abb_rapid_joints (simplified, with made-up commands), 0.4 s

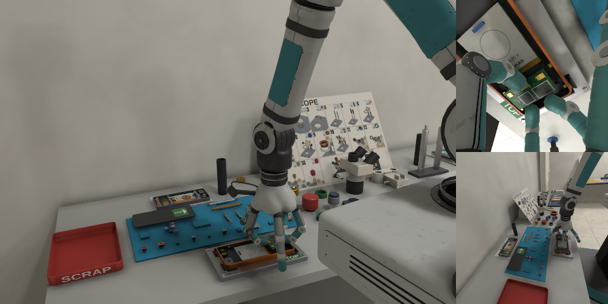R joints -13 32 127 -1 20 111, 450 89 30, 0 0 -100, -13 -99 0, 31, tips 0 -24 133, 105 -34 136, 13 19 133, -13 19 133, -103 -33 137. Torso joints 663. Base. Camera -198 530 501, 85 -43 -31, -46 -88 -4
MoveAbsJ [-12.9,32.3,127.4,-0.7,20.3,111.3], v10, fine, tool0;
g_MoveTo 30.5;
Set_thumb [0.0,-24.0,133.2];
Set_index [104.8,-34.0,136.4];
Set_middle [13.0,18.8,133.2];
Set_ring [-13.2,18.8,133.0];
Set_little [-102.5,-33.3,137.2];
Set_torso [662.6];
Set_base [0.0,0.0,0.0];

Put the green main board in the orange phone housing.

MoveAbsJ [-12.9,32.8,127.1,-1.0,20.1,111.6], v10, fine, tool0;
g_MoveTo 15.7;
Set_thumb [0.0,-21.2,131.5];
Set_index [106.1,-34.5,135.6];
Set_middle [12.4,15.9,132.2];
Set_ring [-13.0,16.2,132.0];
Set_little [-102.2,-33.1,137.4];
